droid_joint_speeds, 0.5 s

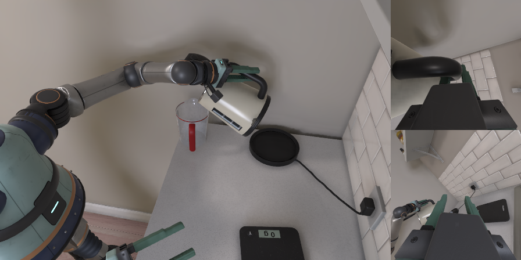R joints 35 46 -28 130 -149 34 -103, 514 -104 287, 80 60 8, 47 -53 -71, 44. L joints 80 58 -57 100 21 -81 134, 618 438 327, 82 51 -26, 36 -10 93, 23. Torso joints 367. Camera 598 -391 849, -14 72 -68, 98 18 -2

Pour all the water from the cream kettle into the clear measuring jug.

[0.00, 0.00, 0.00, 0.00, 0.00, 0.00, 0.00, 0.44, -0.11, 0.13, 0.00, 0.29, -0.22, 0.08, 0.15, 1.00, 0.000]
